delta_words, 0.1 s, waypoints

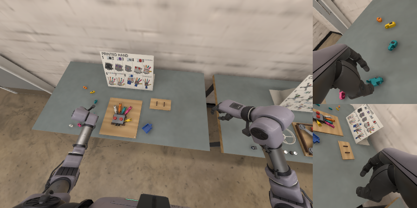R 329 544 167, 0 100 0, -62 0 78, 13, tips 15 27 124, 22 66 125, 5 44 74, -11 40 66, -27 38 59. L -534 794 253, 0 100 0, 84 0 -54, 17, tips 15 -24 125, 22 -70 126, 5 -43 74, -11 -40 66, -27 -38 59. Base. Camera 843, 0 92 39, 100 0 0

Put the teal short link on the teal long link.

R open 1t500500500i500500500m500500499r500500500l500500500 L down 24 near 1 tipaway 0 close 2t500498500i500503500m500500499r500499499l500500500 B500500500
